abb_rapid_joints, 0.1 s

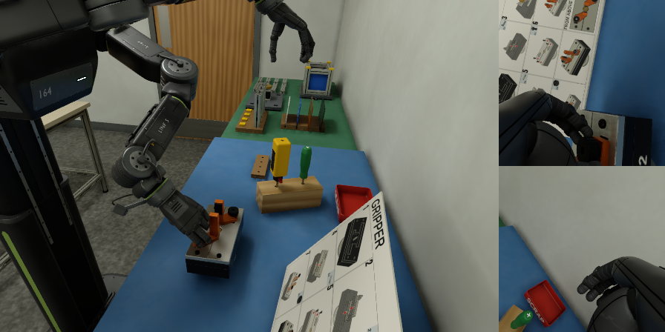R joints 106 -10 -90 49 77 -71 45, 623 138 441, 2 -1 -100, 96 29 1, 58, tips 12 4 105, 18 74 106, 3 75 106, -11 75 102, -23 77 91. L joints 70 -10 -109 78 27 -78 64, 470 -149 108, 25 37 -89, -82 57 0, 25, tips 13 -21 104, 20 -58 106, 5 -60 105, -8 -34 55, -18 -33 50. Torso joints 875. Base. Camera 646 -591 570, -13 85 -51, 99 16 3
T_ROB_R: MoveAbsJ [106.0,-9.7,-89.6,48.5,77.0,-71.2,44.7], vmax, fine, tool0;
T_ROB_R: g_MoveTo 58.2;
T_ROB_R: Set_thumb [12.4,3.8,104.6];
T_ROB_R: Set_index [17.9,74.5,105.8];
T_ROB_R: Set_middle [3.3,74.8,105.6];
T_ROB_R: Set_ring [-11.1,75.2,101.7];
T_ROB_R: Set_little [-23.3,76.7,91.1];
T_ROB_L: MoveAbsJ [69.5,-10.5,-109.1,78.3,26.6,-78.1,63.7], vmax, fine, tool0;
T_ROB_L: g_MoveTo 25.0;
T_ROB_L: Set_thumb [12.6,-21.1,104.5];
T_ROB_L: Set_index [20.2,-57.6,105.5];
T_ROB_L: Set_middle [5.3,-59.7,105.2];
T_ROB_L: Set_ring [-8.4,-33.7,55.4];
T_ROB_L: Set_little [-17.8,-32.7,50.2];
Set_torso [875.0];
Set_base [0.0,0.0,0.0];

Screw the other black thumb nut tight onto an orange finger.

T_ROB_R: MoveAbsJ [106.0,-9.7,-89.6,48.5,77.0,-71.2,44.6], vmax, fine, tool0;
T_ROB_R: g_MoveTo 58.5;
T_ROB_R: Set_thumb [12.4,3.9,104.6];
T_ROB_R: Set_index [17.9,74.6,105.8];
T_ROB_R: Set_middle [3.3,74.6,105.5];
T_ROB_R: Set_ring [-11.0,75.0,101.7];
T_ROB_R: Set_little [-23.0,76.0,91.2];
T_ROB_L: MoveAbsJ [70.1,2.1,-107.9,89.1,22.7,-54.4,39.0], vmax, fine, tool0;
T_ROB_L: g_MoveTo 6.9;
T_ROB_L: Set_thumb [13.6,-32.7,101.4];
T_ROB_L: Set_index [19.1,-54.2,103.9];
T_ROB_L: Set_middle [5.3,-52.9,103.6];
T_ROB_L: Set_ring [-8.4,-33.8,53.4];
T_ROB_L: Set_little [-17.8,-32.7,48.7];
Set_base [-0.1,0.0,0.0];
